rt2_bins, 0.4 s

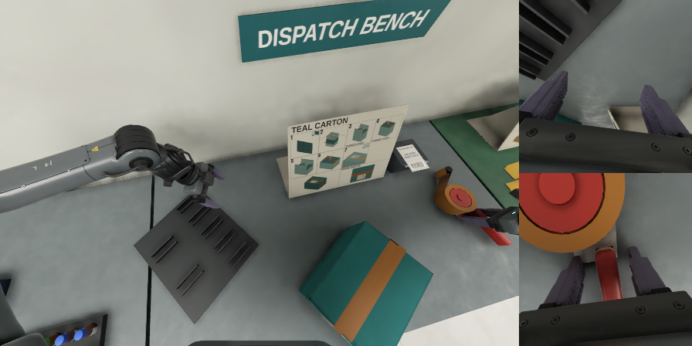R 362 -810 22, 32 7 -95, 40 -91 7, 58. L 429 143 114, -5 -42 -91, 99 -12 0, 94. Base. Head 0 64. Camera 222 0 686, 44 0 -90, 0 -100 0

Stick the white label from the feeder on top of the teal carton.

0 128 128 175 128 128 128 97 128 128 128 128 128 128 0 128 128 128 128 128
